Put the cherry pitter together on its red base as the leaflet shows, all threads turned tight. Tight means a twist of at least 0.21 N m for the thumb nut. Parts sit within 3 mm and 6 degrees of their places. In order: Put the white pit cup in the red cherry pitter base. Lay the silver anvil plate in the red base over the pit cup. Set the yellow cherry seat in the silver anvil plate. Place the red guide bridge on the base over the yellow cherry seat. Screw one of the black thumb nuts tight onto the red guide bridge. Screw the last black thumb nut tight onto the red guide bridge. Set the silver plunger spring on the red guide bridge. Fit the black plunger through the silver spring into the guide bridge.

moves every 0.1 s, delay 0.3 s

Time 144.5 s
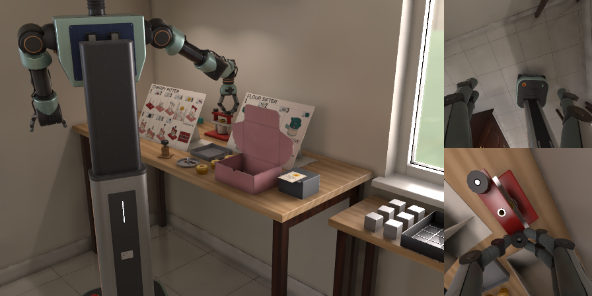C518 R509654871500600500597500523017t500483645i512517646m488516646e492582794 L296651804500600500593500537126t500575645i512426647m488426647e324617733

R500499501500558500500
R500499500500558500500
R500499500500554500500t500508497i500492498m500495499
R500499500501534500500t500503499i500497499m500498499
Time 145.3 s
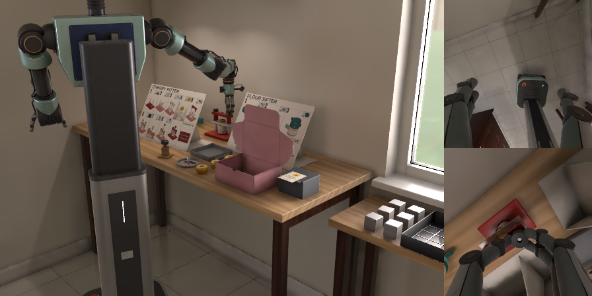C518 R509654872500600500515500401018t500483645i512518646m488517646e491582795 L296651804500600500593500537126t500575645i512426647m488426647e324617733

hold
Ri500502500
hold
Ri500500499
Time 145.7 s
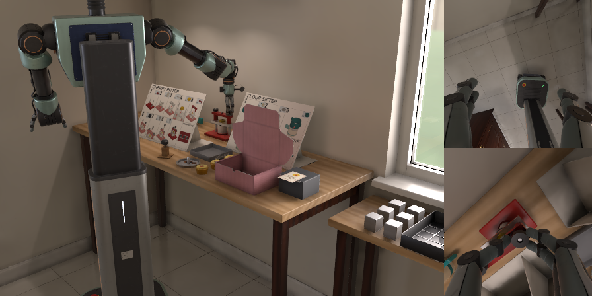C518 R509654872500600500512500401025t500479645i512521646m488520646e491582795 L296651804500600500593500537126t500575645i512426647m488426647e324617733

Rt500499500i500500499m500501500
Ri500501500
Rt500498500i500501501
R500498498500496500500m500501500
R499497498500476500500
R498497497500455500500
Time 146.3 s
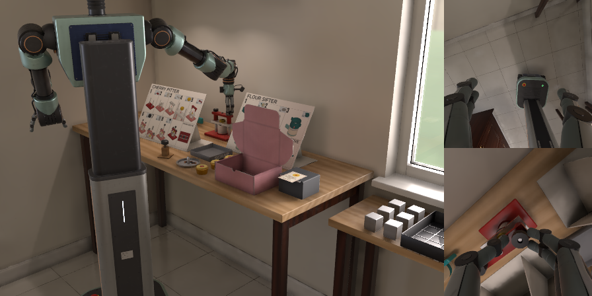C518 R509654872500600500513500401029t500477645i512523646m488523646e491582795 L296651804500600500593500537126t500575645i512426647m488426647e324617733

R498497497500443500500
R499498497500442500500
R499499497500441500500
R499499497501441500500
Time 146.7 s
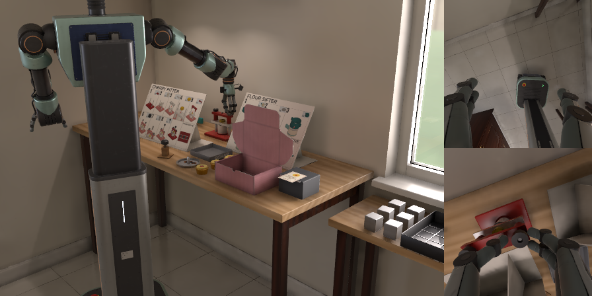C518 R509654872500600500554500416031t500475645i512524647m488523646e492582795 L296651804500600500593500537126t500575645i512426647m488426647e324617733

R500498497501441500500
R500498497500440500500
R500498497500440500500
R500499497500441500500
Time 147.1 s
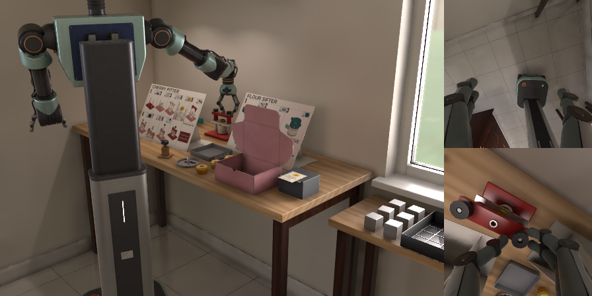C518 R509654871500600500599500485031t500475645i512524647m488523646e492582794 L296651804500600500593500537126t500575645i512426647m488426647e324617733

R500498498500441500500
R501498498500440500500
R501498498500441500500
R501499498500441500500
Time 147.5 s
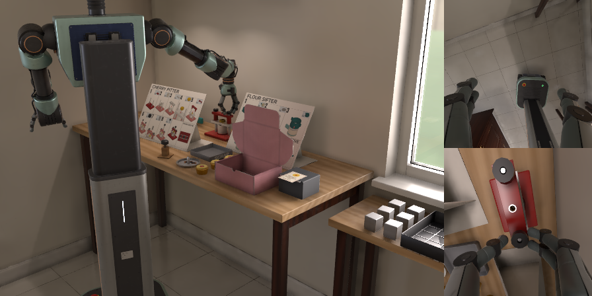C518 R509654871500600500575500566031t500475645i512524647m488523646e493582793 L296651804500600500593500537126t500575645i512426647m488426647e324617733

R500499498500440500500
R500498499500441500500
R500498499500440500500
R500498499500440500500
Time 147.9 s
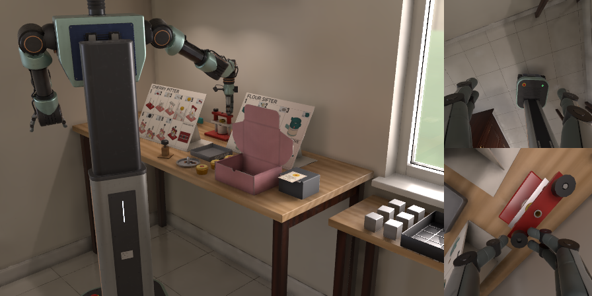C518 R510654871500600500510500600031t500475645i512524647m488523646e493582793 L296651804500600500593500537126t500575645i512426647m488426647e324617733

R500499499500441500500
R500498500500441500500
R500498500500441500500
R499498500500441500500
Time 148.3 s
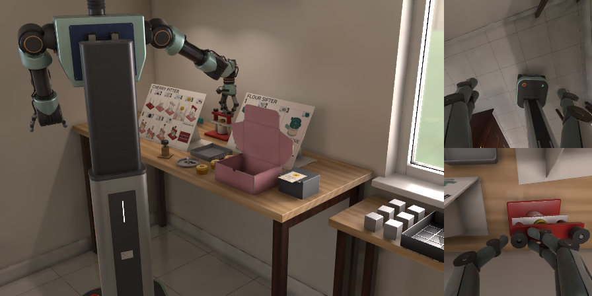C518 R510654871500600500423500564031t500475645i512524647m488523646e493582794 L296651804500600500593500537126t500575645i512426647m488426647e324617733

R499499499500441500500
R499499499501442500500
R498499499501440500500
R498498499500444500500t500503500i500496500m500496500
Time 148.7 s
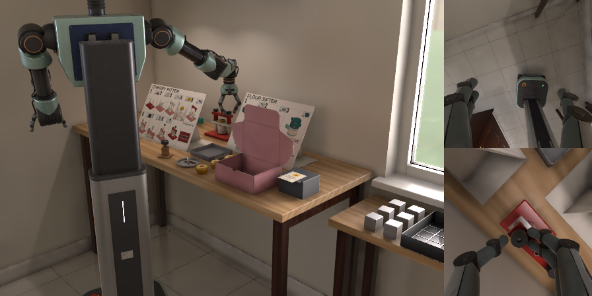C518 R510654872500600500400500494031t500475645i512524647m488523646e492582795 L296651804500600500593500537126t500575645i512426647m488426647e324617733

R498498499500464500500t500504500i500495500
R499498499500486500500i500495500m500496500
Rt500504500i500495500m500496500
Rt500504501i500499500m500496501
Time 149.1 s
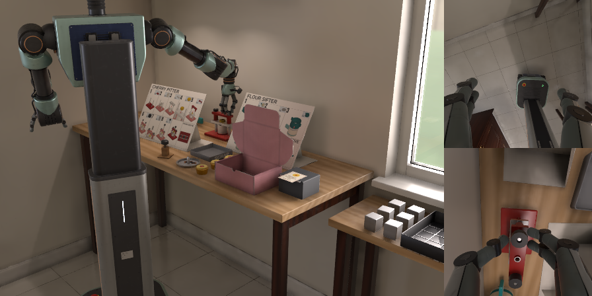C518 R510654872500600500443500418028t500477645i512522647m488522646e492582795 L296651804500600500593500537126t500575645i512426647m488426647e324617733

Rt500499500i500499499m500499500
Rt500506498i500493498m500495498
Rt500513494i500487495m500489495
R500499498500504500500t500508497i500492497m500493497
R500498498500524500500t500508497i500491497m500493498
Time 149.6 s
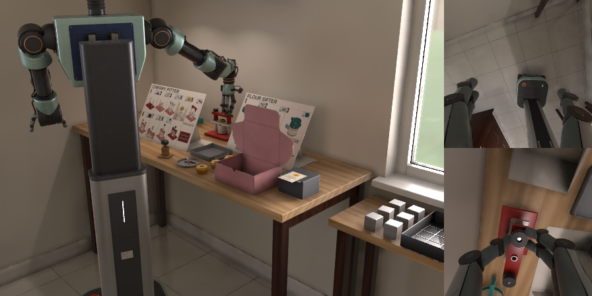C518 R510653872500600500448500415022t500480645i512519647m488519647e492582795 L296651804500600500593500537126t500575645i512426647m488426647e324617733

R500498498500545500500t500509497i500491497m500493498
R501498498500557500500t500510496i500490497m500492497
R500498497500560500500t500511496i500489497m500491497
R500498497500558499500t500513495i500488496m500490497
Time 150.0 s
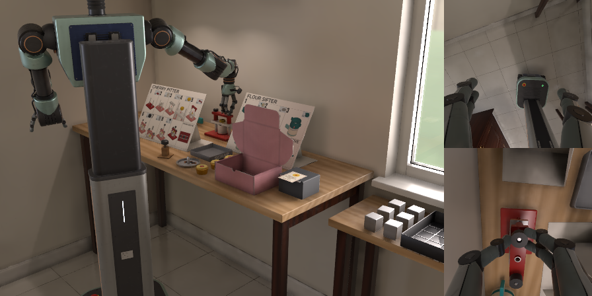C518 R510654872500600500430500429018t500482644i512518646m488517646e492582795 L296651804500600500593500537126t500575645i512426647m488426647e324617733

R500498497500559499500t500515494i500487495m500489496
R500498497500560500500i500486495
R499498497500559500500i500487495
R499498497500559500500m500490497
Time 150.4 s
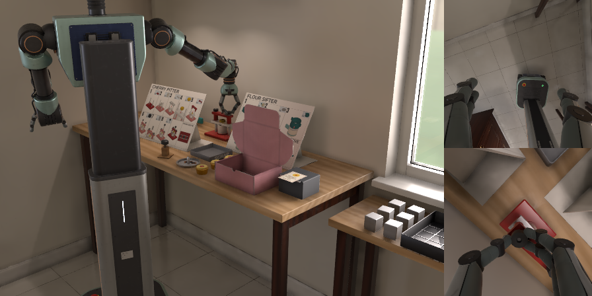C518 R510654871500600500400500507018t500482644i512517646m488516646e492582795 L296651804500600500593500537126t500575645i512426647m488426647e324617733

R498498497500559500500
R498498497500560500500t500513495i500488496
R498498497500560500500
R498498497500560500500
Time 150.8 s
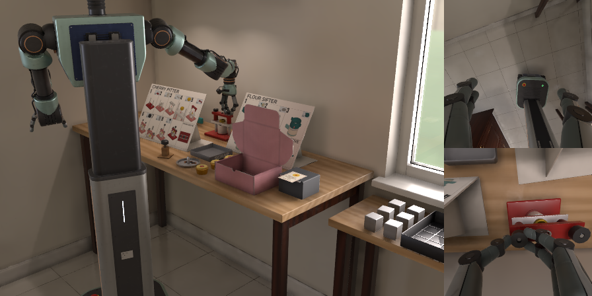C518 R510654871500600500432500573017t500482644i512517646m488516646e492582794 L296651804500600500593500537126t500575645i512426647m488426647e324617733

R497498498500560500500m500491497
R497498498500559500500
R497498498500559500500
R497498499500558500500t500512495
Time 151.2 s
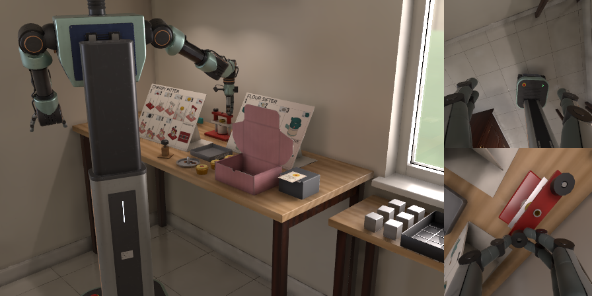C518 R510654871500600500522500597017t500482644i512517646m488516646e493582793 L296651804500600500593500537126t500575645i512426647m488426647e324617733

R497498499500559500500
R498498500500559500500
R498498500500559500500
R498497500500559500500
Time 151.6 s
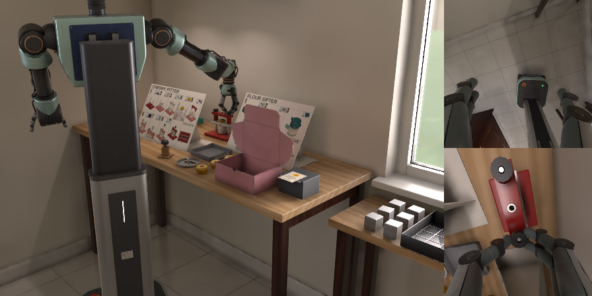C518 R509654871500600500588500547017t500482644i512517646m488516646e493582793 L296651804500600500593500537126t500575645i512426647m488426647e324617733

R499497500500559500500
R499498500500559500500
R499498500500558499500
R500497500500559499500
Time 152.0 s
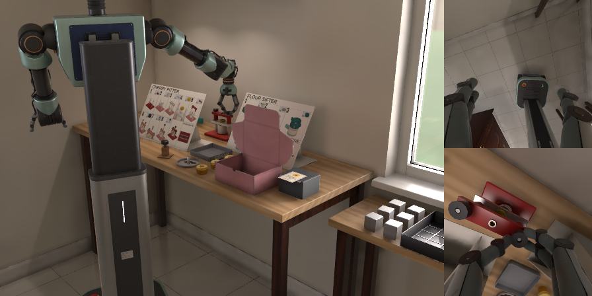C518 R509654871500600500593500463018t500482644i512517646m488516646e492582794 L296651804500600500593500537126t500575645i512426647m488426647e324617733

R500497500501554500500t500509497i500491497m500494498
R500497500501535500500t500503499i500497499m500498499
R500497499500514500500t500499500i500501500m500501500
Rt500498500i500502500m500502500
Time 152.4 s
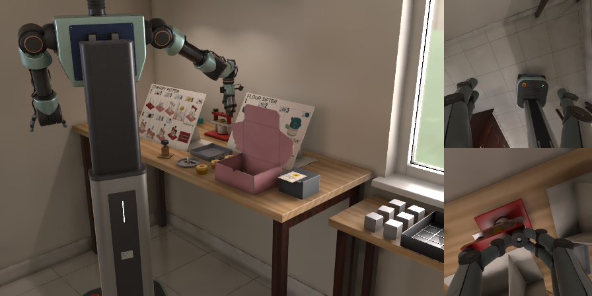C518 R509654872500600500543500410018t500482644i512517646m488516646e492582795 L296651804500600500593500537126t500575645i512426647m488426647e324617733

R499498499t500497500i500503500m500502500
Rt500496500i500503500m500503500
Rt500498500
R499498498500496500500
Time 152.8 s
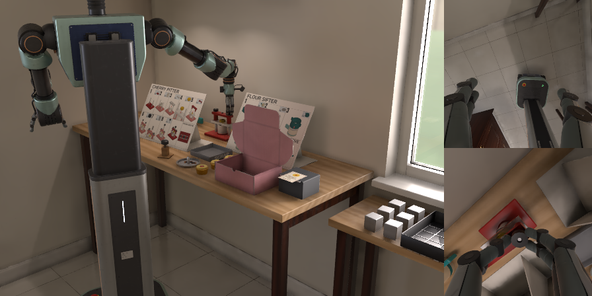C518 R509654872500600500512500401021t500481645i512519647m488519647e491582795 L296651804500600500593500537126t500575645i512426647m488426647e324617733

R499498497500476500500
R499499497501454500500t500499500i500501500m500501500
R499499497501443500500m500502500
R499499497500441500500t500498501i500501500
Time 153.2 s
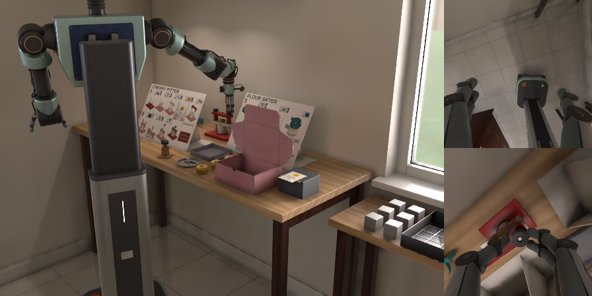C518 R509654872500600500518500402027t500478645i512522647m488522647e491582795 L296651804500600500593500537126t500575645i512426647m488426647e324617733

R499498497500441500500
R499498497500441500500
R499498497500441500500
R500499497500441500500
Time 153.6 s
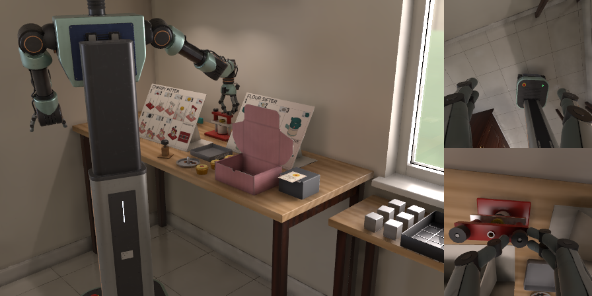C518 R509654872500600500584500446030t500476645i512523647m488523647e492582794 L296651804500600500593500537126t500575645i512426647m488426647e324617733

R500499497501441500500
R500498497501440500500
R500498498500441500500
R501498498500440500500
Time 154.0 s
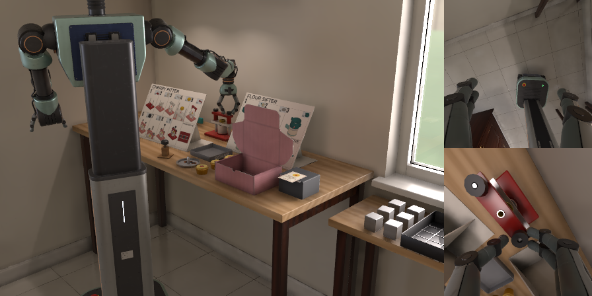C518 R509654871500600500596500528031t500476646i512523647m488523647e492582794 L296651804500600500593500537126t500575645i512426647m488426647e324617733

R501498498500440500500
R501498498500441500500
R501499498500441500500
R500499499500441500500
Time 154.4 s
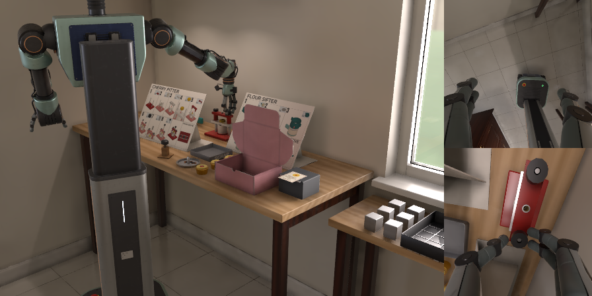C518 R509654871500600500541500591031t500476646i512523647m488523647e493582793 L296651804500600500593500537126t500575645i512426647m488426647e324617733

R500498499500440500500
R500498499500442500500
R500498499500440500500
R500498500500440500500
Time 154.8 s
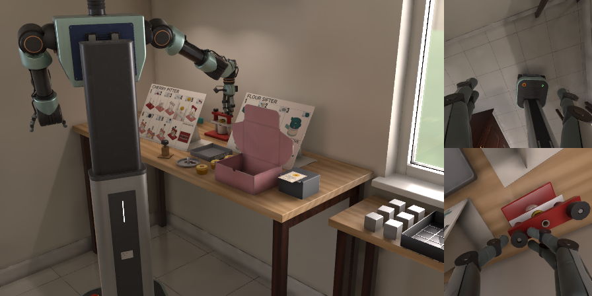C518 R510654871500600500467500594031t500476646i512523647m488523647e493582794 L296651804500600500593500537126t500575645i512426647m488426647e324617733

R499498500500441500500
R499499500501441500500
R499499499501441500500
R499498499500440500500
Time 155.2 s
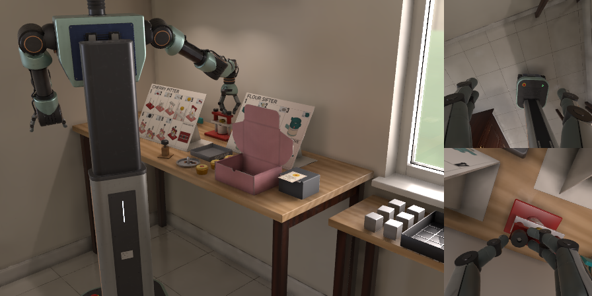C518 R510654871500600500407500537031t500476646i512523647m488523647e492582794 L296651804500600500593500537126t500575645i512426647m488426647e324617733

R498498499500441500500
R498499499500444500500t500505500i500495500m500496500
R499499499500464500500i500494500m500495500
R499498499500486500500t500505500m500495500
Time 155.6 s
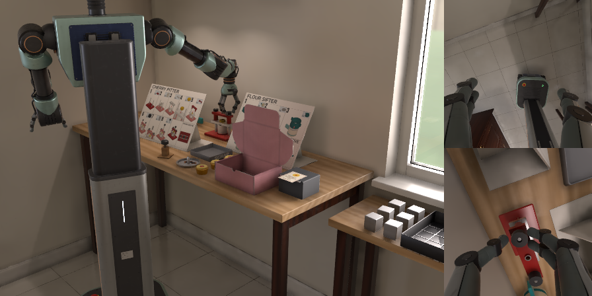C518 R510654872500600500417500445031t500476646i512523647m488523647e492582795 L296651804500600500593500537126t500575645i512426647m488426647e324617733

Rt500504500i500496500m500495500
Rt500504498i500496498m500497499
Rt500508497i500493497m500495498
R500499498501504500500t500509496i500492497m500494497
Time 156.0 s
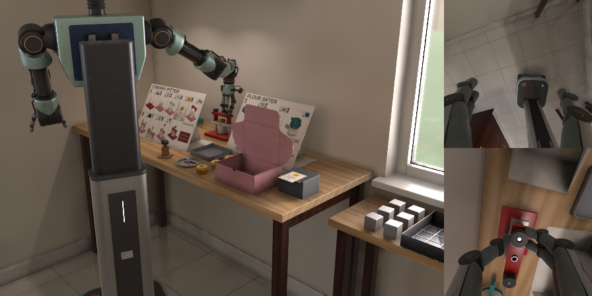C518 R510654872500600500447500415022t500480646i512519647m488520647e491582795 L296651804500600500593500537126t500575645i512426647m488426647e324617733

R500498498501524500500t500509497m500494498
R500498498500546500500t500509497i500491498m500493498
R500498498500557500500t500510496i500491497m500493498
R500498497500559500500t500511496i500490497m500492498
R500498497500559500500t500512495i500489496
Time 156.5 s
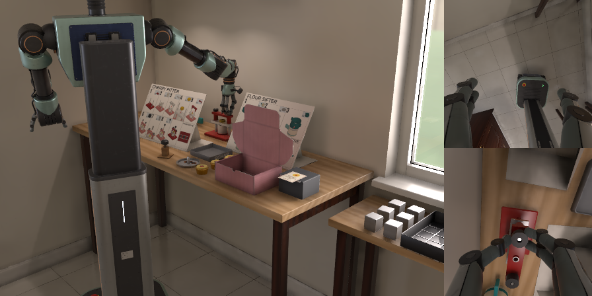C518 R510654872500600501436500423019t500482645i512518646m488518646e492582795 L296651804500600500593500537126t500575645i512426647m488426647e324617733

R500498497500559500500t500513495m500492497
R499498497500559500500t500512495
R499497497500559500500t500512496
R499497497500560500500i500490497m500493498
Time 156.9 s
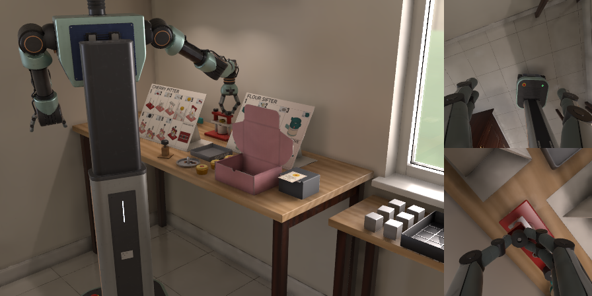C518 R510654872500600501400500496018t500482645i512518647m488517646e492582794 L296651804500600500593500537126t500575645i512426647m488426647e324617733

R498498497500560500500
R498498497500559500500t500511496
R498498498500560500500i500491497m500493498
R498498498500559500500t500510496m500494498
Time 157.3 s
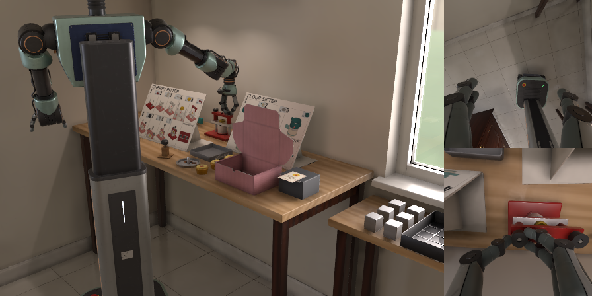C518 R510654871500600500424500565018t500482645i512517646m488517646e493582794 L296651804500600500593500537126t500575645i512426647m488426647e324617733

R497498498500558500500i500492497
R497498499500558500500t500509496
R497498499500559500500
R498498499500560500500
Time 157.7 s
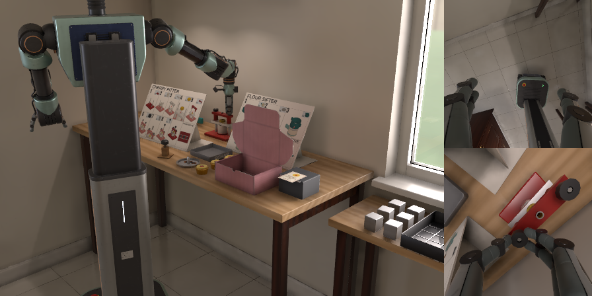C518 R510654871500600500502500600018t500482645i512518647m488517646e493582793 L296651804500600500593500537126t500575645i512426647m488426647e324617733

R498498499500559500500
R498498500500559500500t500511496i500491497m500493498
R498498500500560500500
R499498500501559500500i500490497
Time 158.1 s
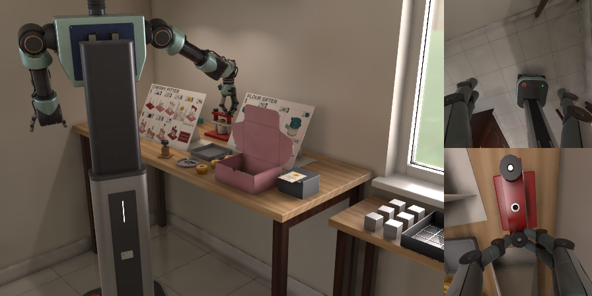C518 R509654871500600500576500565018t500482645i512518646m488517646e493582794 L296651804500600500593500537126t500575645i512426647m488426647e324617733

R499498500500560499500
R499497500500559500500
R500498500500559500500
R500498500500558500500
